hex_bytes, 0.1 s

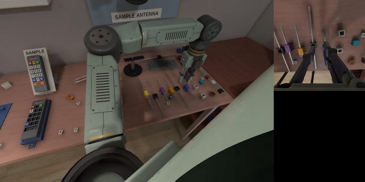R 244 422 427, -1 100 -1, 98 1 21, 24. Base. Camera 497, 0 78 63, 100 0 0

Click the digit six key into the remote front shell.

84A9678037FE7FE815CCB800800800
